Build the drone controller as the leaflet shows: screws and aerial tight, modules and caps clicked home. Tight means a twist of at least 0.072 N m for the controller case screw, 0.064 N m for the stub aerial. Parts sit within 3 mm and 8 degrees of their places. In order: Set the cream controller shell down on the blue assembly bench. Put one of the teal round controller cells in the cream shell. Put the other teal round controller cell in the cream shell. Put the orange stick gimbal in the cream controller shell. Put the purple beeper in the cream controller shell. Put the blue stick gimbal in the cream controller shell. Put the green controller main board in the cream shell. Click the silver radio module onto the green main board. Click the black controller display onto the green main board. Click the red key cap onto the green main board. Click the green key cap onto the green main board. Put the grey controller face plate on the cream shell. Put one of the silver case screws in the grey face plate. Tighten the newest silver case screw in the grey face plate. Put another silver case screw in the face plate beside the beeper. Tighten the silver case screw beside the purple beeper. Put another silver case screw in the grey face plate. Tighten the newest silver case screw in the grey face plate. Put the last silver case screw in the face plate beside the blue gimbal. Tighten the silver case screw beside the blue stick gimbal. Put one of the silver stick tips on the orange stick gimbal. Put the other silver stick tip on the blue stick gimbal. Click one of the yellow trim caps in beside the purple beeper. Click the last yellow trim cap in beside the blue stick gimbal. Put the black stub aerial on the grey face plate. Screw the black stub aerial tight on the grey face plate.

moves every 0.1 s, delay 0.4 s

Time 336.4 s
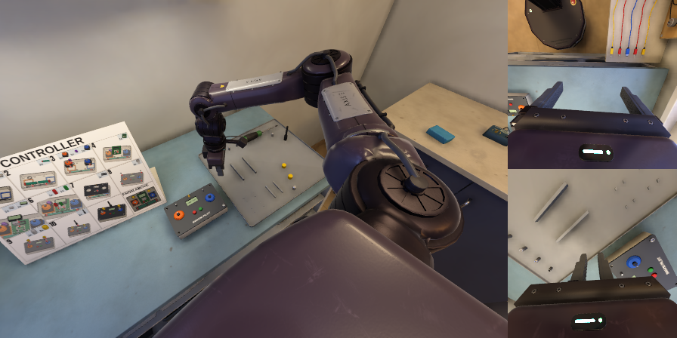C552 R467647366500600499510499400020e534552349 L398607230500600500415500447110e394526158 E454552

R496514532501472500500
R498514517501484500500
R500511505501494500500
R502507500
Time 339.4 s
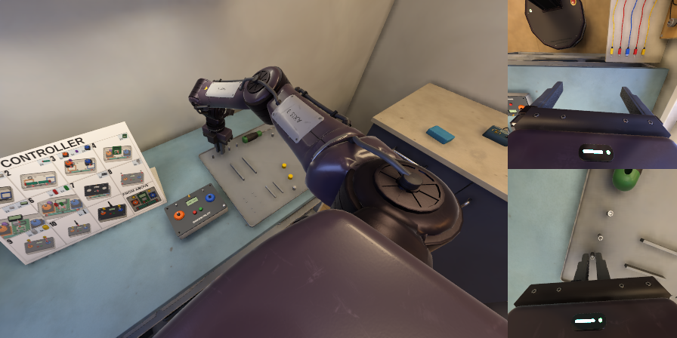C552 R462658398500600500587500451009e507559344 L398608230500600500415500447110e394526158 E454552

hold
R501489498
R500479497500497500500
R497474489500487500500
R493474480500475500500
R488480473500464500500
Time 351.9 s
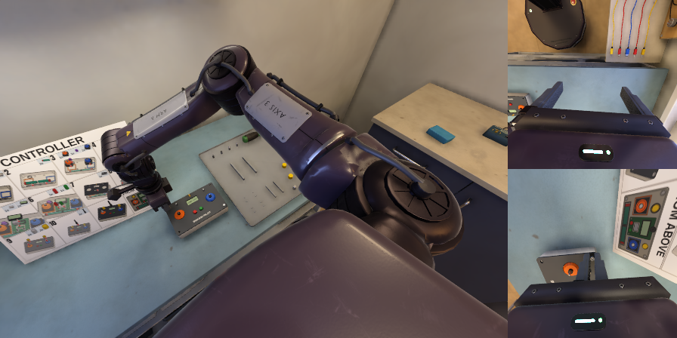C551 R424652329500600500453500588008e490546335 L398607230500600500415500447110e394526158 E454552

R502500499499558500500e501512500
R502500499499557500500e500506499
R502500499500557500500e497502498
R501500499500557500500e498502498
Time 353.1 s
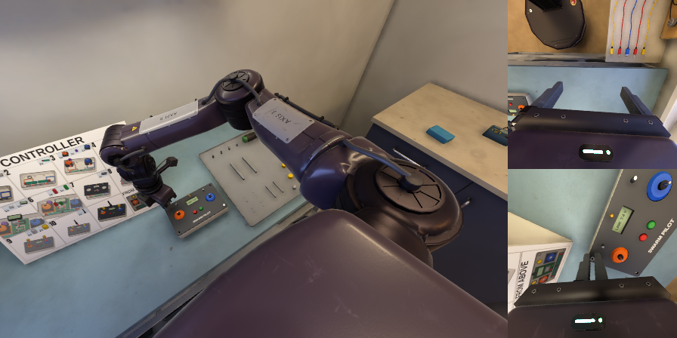C551 R425653329500600500582500443008e493557337 L398607230500600500415500447110e394526158 E454552

R500500500500557501500e498502499
R500500500500557501500
R500500500500558501500e499510499
R500500500500545501500
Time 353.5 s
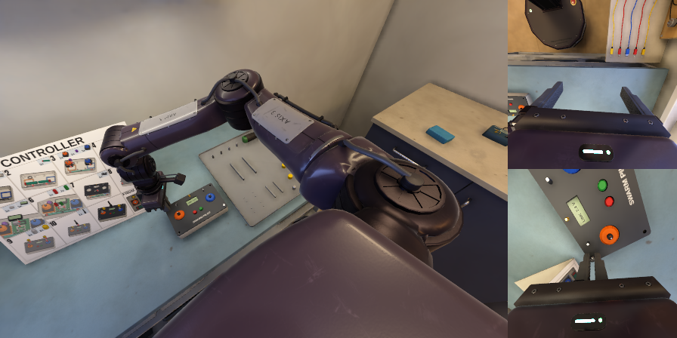C551 R425653329500600500508500400008e493556337 L398607231500600500415500447110e394526158 E454552

R500500500500521501500
hold
hold
R500500501500500500510
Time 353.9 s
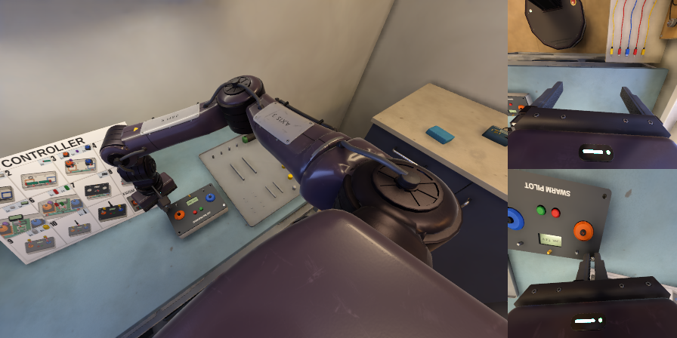C551 R424653329500600500430500429008e493559337 L398608230500600500415500447110e394526158 E454552

R500500501500500500507
R500500501500499501500
hold
R502499500500495500500
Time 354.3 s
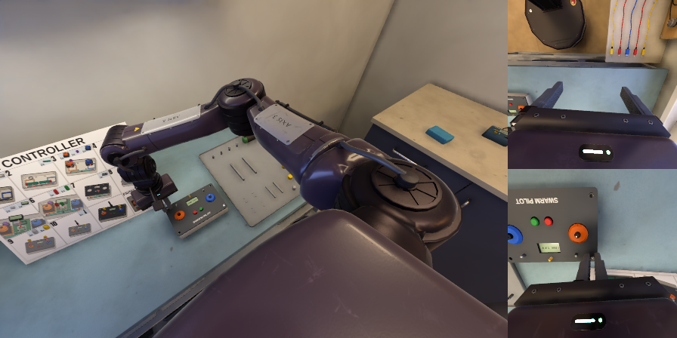C551 R424653329500600500423500437008e493560337 L398608230500600500415500447110e394526158 E454552

R502498499500475500500e497491499
R502498499500454501500e493481499
R502498500500445500500
R501499501500443500500e492483495
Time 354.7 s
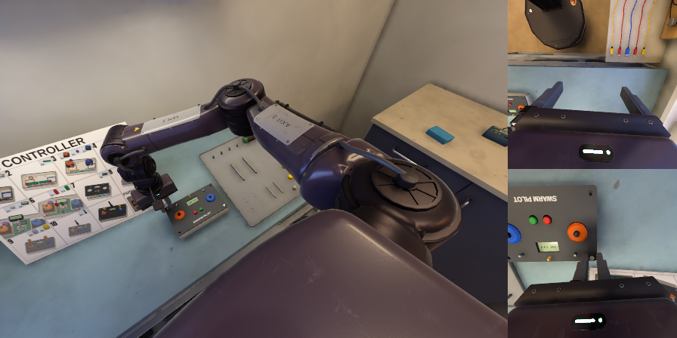C551 R424654329500600500423500436015e494561337 L398608230500600500415500447110e394526158 E454552

R501500500500442500500
R502499500500442500500
R502499500500443500500
R501498500500443501500
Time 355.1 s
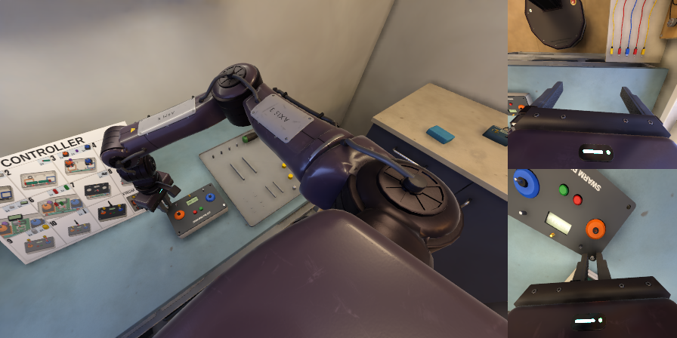C551 R424653329500600500482500402015e492554337 L398607230500600500415500447110e394526158 E454552

R501499500500443500500
R502499500500443500500
R501499500500443501500e498496498
R502499500500443501500e500502500
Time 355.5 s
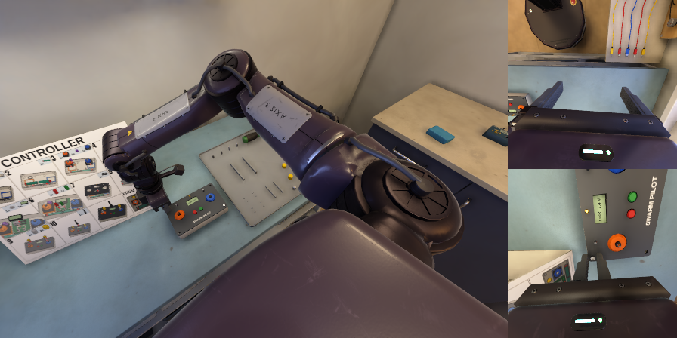C551 R424653329500600500565500424015e490547335 L398608230500600500415500447110e394526158 E454552

R502499500500442500500e497502498
R502499501501442500500e497501498
R502500500500443500500e498503499
R501500499500443500500e498503499
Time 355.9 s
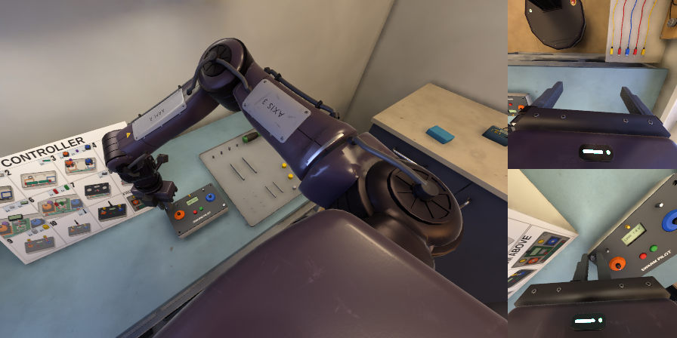C551 R424653329500600500600500502015e489543334 L398607230500600500415500447110e394526158 E454552

R501499500500443501500e499501499
R501499500500443501500e499499499
R502499500500442500500e497501498
R501499500500442500500e498502499
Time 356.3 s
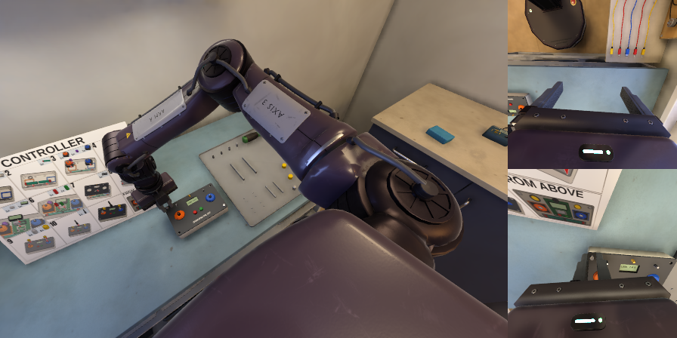C551 R425653329500600500562500579015e488543334 L398608230500600500415500447110e394526158 E454552

R502501500500443500500e498503499
R501500500500443500500e498503499
R501499500500443500500e498503499
R502499500500447501485e499501499
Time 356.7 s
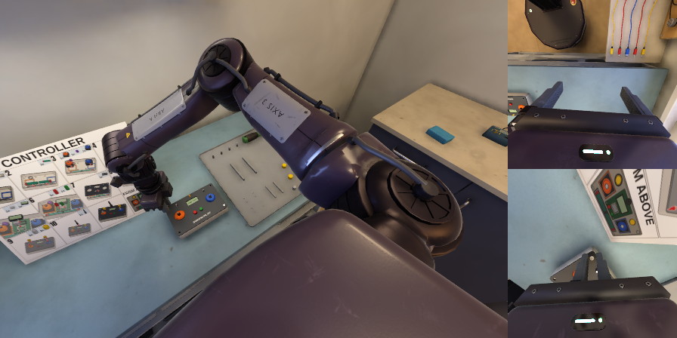C551 R424653329500600500478500598015e488543334 L398608230500600500415500447110e394526158 E454552

R502499500500467501500
R502499500500489500500
hold
R501500500500500500500
